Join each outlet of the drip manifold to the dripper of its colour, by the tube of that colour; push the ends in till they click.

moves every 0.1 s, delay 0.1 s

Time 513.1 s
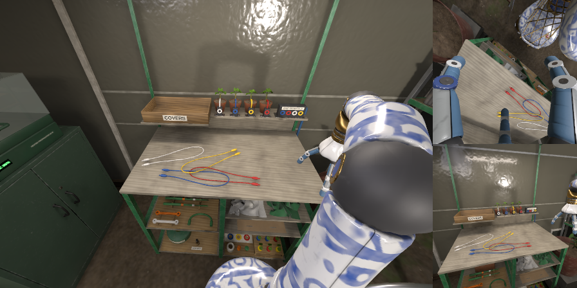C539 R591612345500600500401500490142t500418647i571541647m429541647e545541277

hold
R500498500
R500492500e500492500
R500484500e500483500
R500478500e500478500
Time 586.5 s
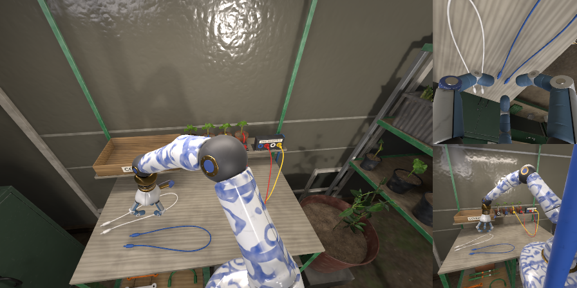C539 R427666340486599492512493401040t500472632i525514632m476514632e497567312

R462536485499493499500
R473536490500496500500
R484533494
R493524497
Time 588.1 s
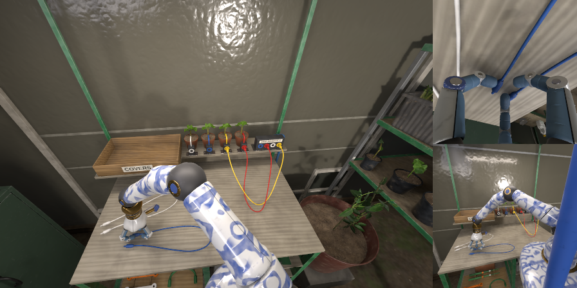C539 R414700333488599489518491402028t500478632i519511632m482511632e481589317

R501505500t500503500i496498500m504497500
Rt500503500i496498500m504497500
R500501500t500503500i496497500m504498500
R500502500t500503500i496497500m504498500
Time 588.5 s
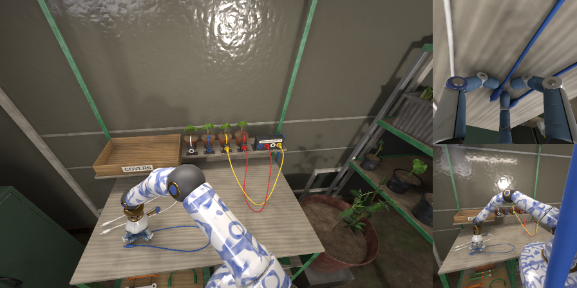C539 R414702333488599489518491402019t500481632i515509632m486508632e481589317

Rt500503501i496497500m504498500
Rt500503501i496498501m504497500
Rt500498501i496498501m504497500
Ri496498500m505497499
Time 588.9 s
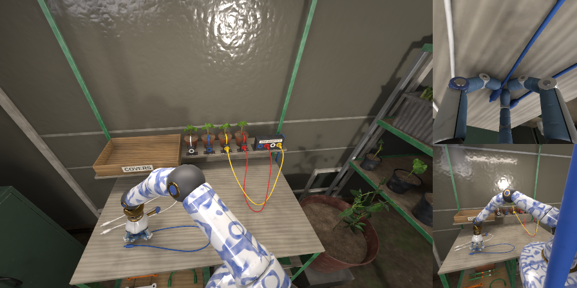C539 R414702334488599489518491402010t500485632i510506632m490506633e481590317

R500502499i496497500m505497500
Ri496497500m505497500
Ri496498500
Ri496498500m505496499
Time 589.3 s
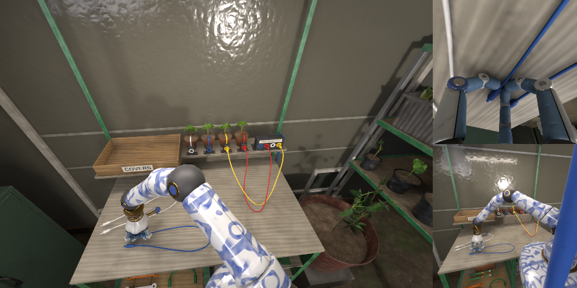C539 R414702333488599489518491402006t500483632i507504633m494504634e481589317

Ri495498500m506496499
hold
Ri494498499
Rt500505498i493497495m508496494
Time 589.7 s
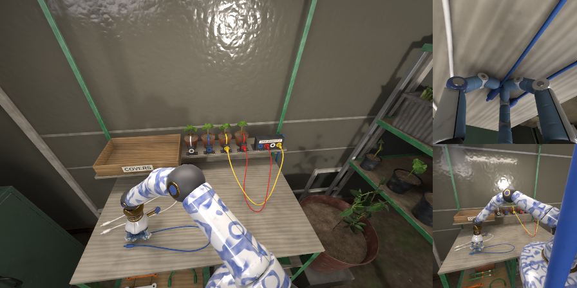C539 R414702333488599489518491402005t500481633i506502634m495503635e481589318

Rt500513493i484492485m517491484
Rt500519488i476488475m525486473
R500500501t500519486i475487472m526486470
R500496501
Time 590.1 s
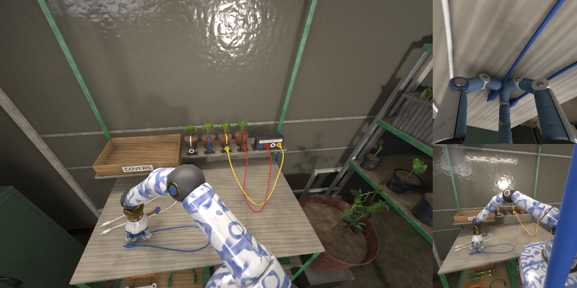C539 R414702333488599489518491402001t500485632i506501633m496501633e481589317

R500491501t500517488i476488476m524487475
R500486500t500513491i479490482m520489481
R500481500t500510494i483493487m516492486
R500476500t500509495i485494489m515492488
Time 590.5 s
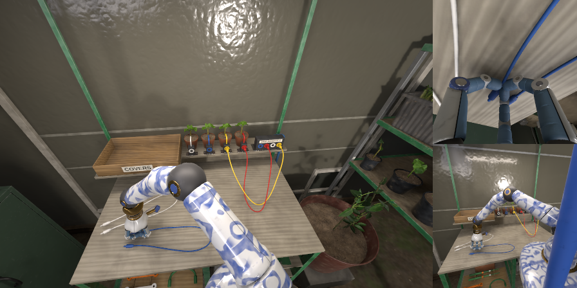C539 R414698333488599489518491402000t500485632i506501633m496501633e483586317

R500471500
R500470500i485493488
R500480500
hold
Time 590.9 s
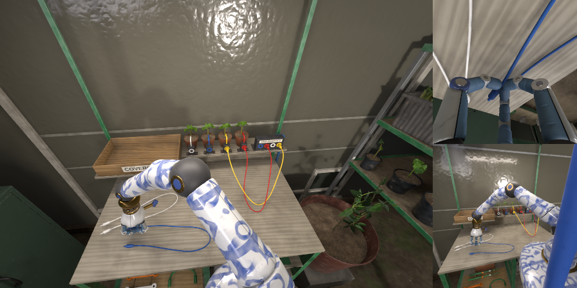C539 R414686334488599489518491402001t500485632i506501634m496502634e485580315

hold
hold
R502489500t500511493i483492486m517491485
R505478502i482492485m518491484
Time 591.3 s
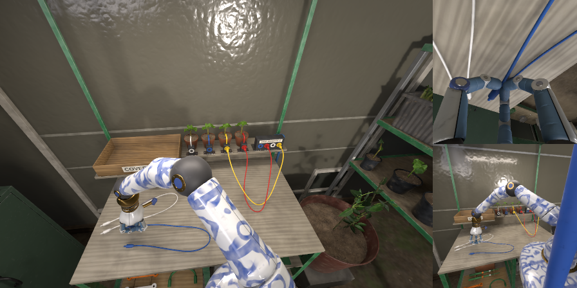C539 R414685333488599489518491402001t500485632i506501634m496502634e486579314

R512468505500501500500
R520462508500502500500
R532461512501506500500t500512491i481491483m519490482
R543463516502512501500t500515490i478489480m522488479
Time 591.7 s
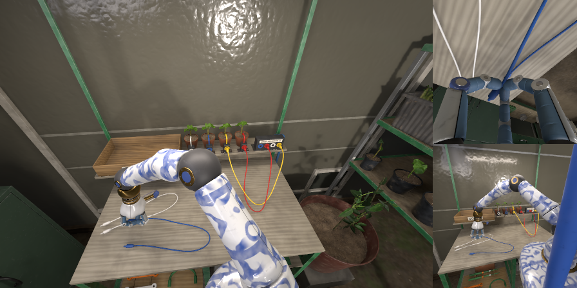C539 R421670336487599490516492402001t500485632i506501634m496502634e496567312

R549468519502515501500t500517488i476488476m524487475
R552472520502517500500t500519486i474487472m526486471e534469479
R554477521503519500500t500521484i472486468m528485467
R554480521503520500500t500522481i470485464m530484462
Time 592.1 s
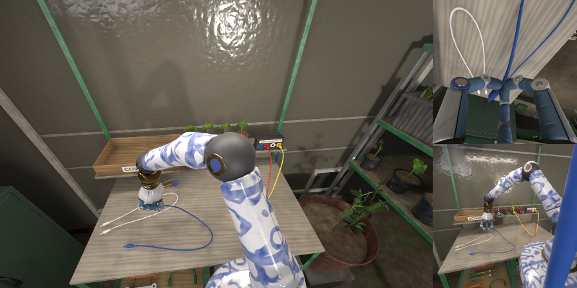C539 R442656344484599497492496400000t500486632i506501633m496501634e512553303

R555483522503521500500
R555486523504521499500
R554488522504522498500
R554490522504522498500
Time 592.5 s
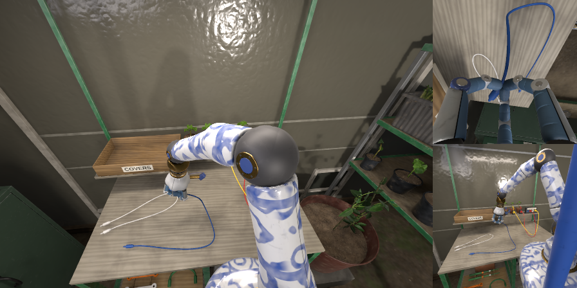C539 R466649354484598508462501408000t500487632i506501633m496501634e522546294

R554491523504523498500
R554492523504523498500t500522481
R554493524504522497500
R553495524504522497500t500520484i471485468m528484467
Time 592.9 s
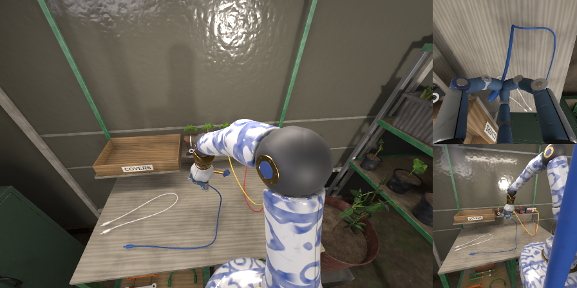C539 R490646364491598518433507426000t500487632i506501633m496501634e527543289

R553496525504522497500t500522481i469484463m530483462
R554497525503522496500
R554499526503521496500
R554500527503520496500
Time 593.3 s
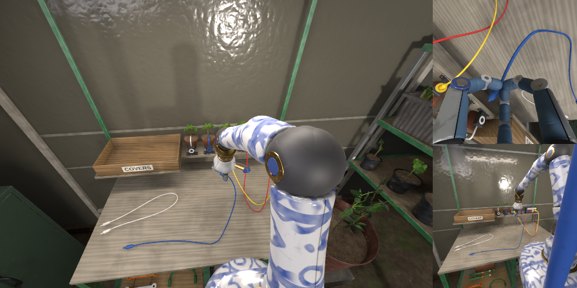C539 R514644375502597524413514453000t500487632i506501634m496501634e530544292

R554501527503518497500
R554502529502517497500
R553505530502516496500
R552507531502514496500
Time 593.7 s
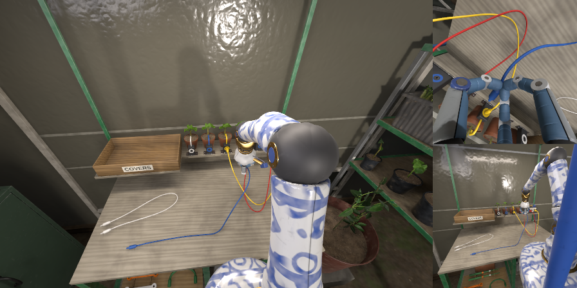C539 R539645388513596524404518479000t500487632i506501634m496501634e533548301

R548509532501508498500
R543512531
R534514529
R522514525501500499500
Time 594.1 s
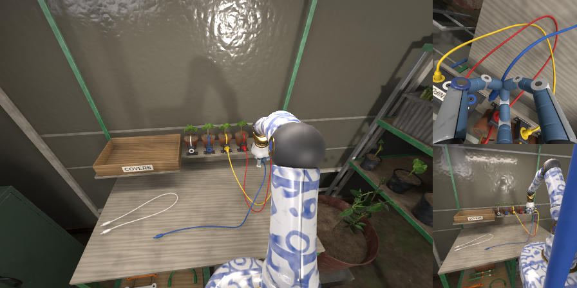C539 R559650401518596523403520489000t500487632i506501634m496501634e540557314

R511512518
R503509511
R500504505t500521482i470485466m529484465
R499501502t500518486i473487473m526486472
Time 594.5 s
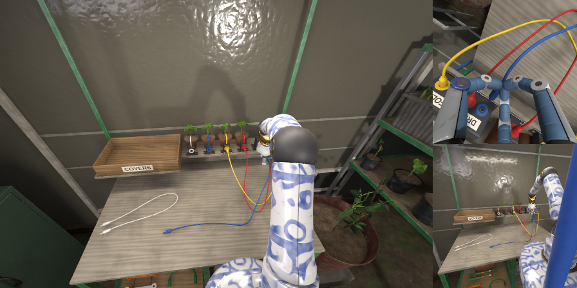C539 R564654408518595523403521490000t500487632i506501634m496501634e541562319

Rt500515489i477489479m522488478
Rt500511492i481491484m518490484
R499499502
R499496510499500500500i481491484
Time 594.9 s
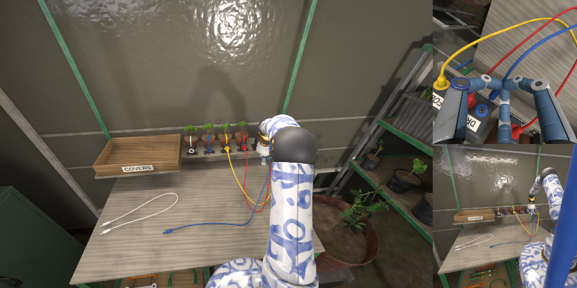C539 R564654408518595524403521490000t500486633i506501634m496501634e541562319

R498493519497500500500
R497495520497500500500
R497498517498500500500
R498500512
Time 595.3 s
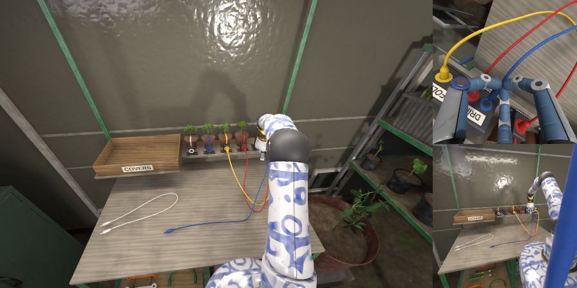C539 R563652415518596520403521489000t500486633i506501634m496501634e541569325

R499502510
R499503507
R499503506
R499502505
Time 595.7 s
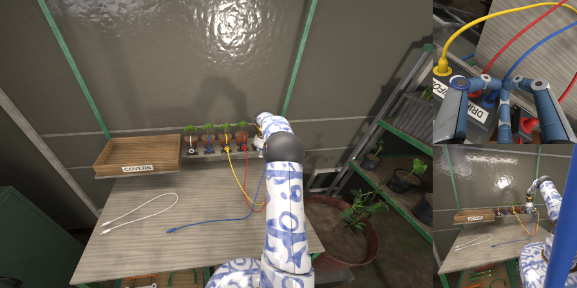C539 R562653419518596520403521489000t500486633i506501634m496501634e541573328

R499502504501500500500
R500500502507498500500
R500497501513496501500
R500496500515496502500t500515490i478490481m521489480e500477480
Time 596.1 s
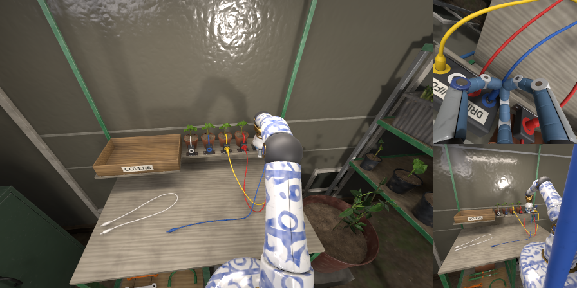C539 R562654421518595527403521488000t500486633i506501634m496501634e542569325

R500496501516496502500t500517488i476488477m524487476
R499496501516495501500t500519485i474487472m526486471
R499496501515495501500t500521483i472486468m528485467
R499498503509497501500t500523481i470485464m529484463
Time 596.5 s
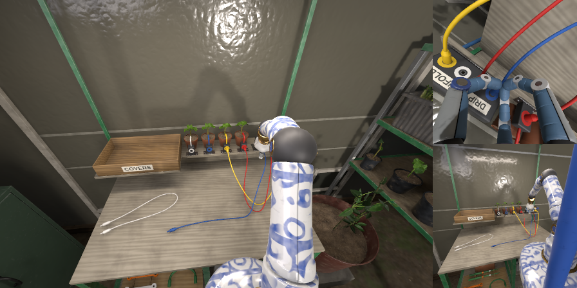C539 R562652422513586549403522487000t500486633i506501634m496501634e543561318

R499499506t500523479i469484462m530484461
R499500506501500500500t500523479
hold
hold
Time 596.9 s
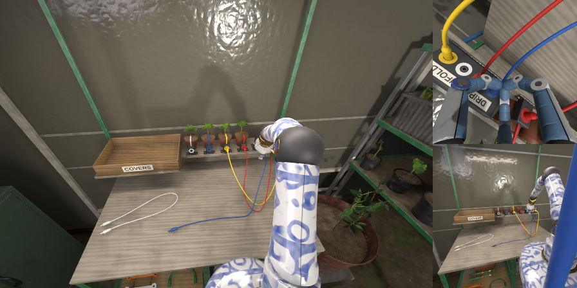C539 R562652422512583554403522487000t500487633i506501634m497501634e543561318

hold
Rt500523479
hold
hold
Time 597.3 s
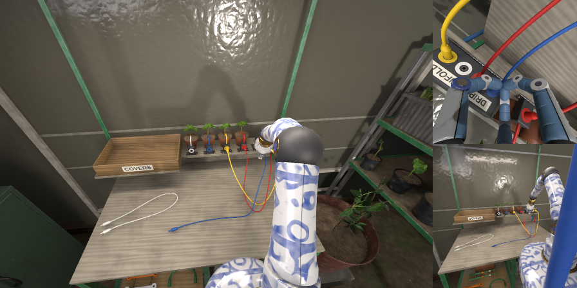C539 R562652423512583554403522487000t500487633i506501634m497501634e543561318

hold
R499499507
R498499510
R497499511
R496498512m529483462
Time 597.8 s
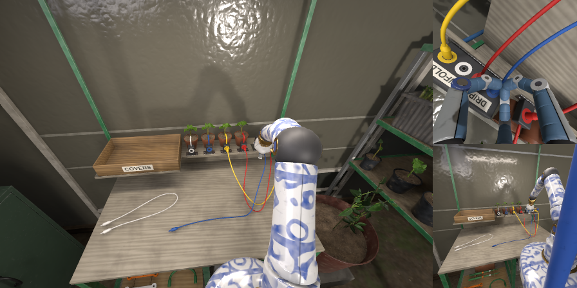C539 R562653424512584553403522487000t500487633i506501634m497501634e543562320

R496497513
R497496514
R499497514
R499499515
